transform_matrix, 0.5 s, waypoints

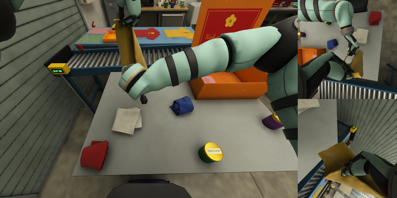R 588 51 221, 84 -39 -38, 40 91 -7, 0, tips 12 35 106, 19 46 107, 3 43 106. L 612 86 386, 54 54 -64, 33 56 76, 0, tips 10 -32 105, 18 -38 104, 3 -40 107. Base. Head 0 36. Camera 213 0 475, 64 0 -77, 0 -100 0
right matrix: -0.379 0.399 0.835 0.588 0.095 0.914 -0.394 0.051 -0.921 -0.070 -0.384 0.221; gripper: 0.000; thumb: 0.012 0.035 0.106; index: 0.019 0.046 0.107; middle: 0.003 0.043 0.106
left matrix: -0.772 0.329 0.544 0.612 0.623 0.564 0.542 0.086 -0.129 0.757 -0.641 0.386; gripper: 0.000; thumb: 0.010 -0.032 0.105; index: 0.018 -0.038 0.104; middle: 0.003 -0.040 0.107
base: 0.000 0.000 0.000
head: 0.001 0.621

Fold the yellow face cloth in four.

right matrix: -0.488 0.261 0.833 0.582 -0.093 0.933 -0.347 0.037 -0.868 -0.247 -0.432 0.227; thumb: 0.020 0.080 0.077; index: 0.014 0.015 0.088; middle: 0.005 0.028 0.097
left matrix: -0.704 0.410 0.580 0.603 0.702 0.524 0.482 0.095 -0.106 0.746 -0.657 0.384; thumb: 0.019 -0.073 0.079; index: 0.014 -0.015 0.088; middle: 0.005 -0.024 0.096
base: 0.000 0.001 0.000
